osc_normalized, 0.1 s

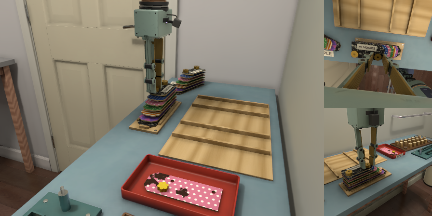R 498 538 1030, 0 0 -100, -2 -100 0, 38. Camera 808 -215 1302, -32 86 -41, 94 35 1

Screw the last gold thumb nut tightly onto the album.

[-0.003, 0.002, 0.003, 0.001, 0.000, 0.242, 0.57]
